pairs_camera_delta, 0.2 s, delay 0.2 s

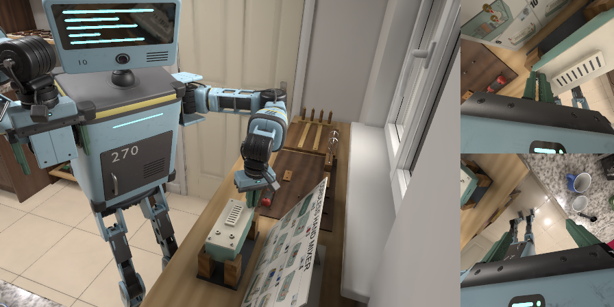R -367 10 658, -2 87 50, -75 32 -58, 110. L 67 153 958, -5 82 58, -95 15 -28, 7. Base. Camera 760, 2 -87 -50

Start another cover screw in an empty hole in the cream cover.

R: position x=+1 y=+0 z=+0 | L: position x=-4 y=+3 z=+3 rotation rx=-1.1 ry=+46.7 rz=+27.3 grip=-7 | base forward=+0 left=+0 turn_left=+0.0
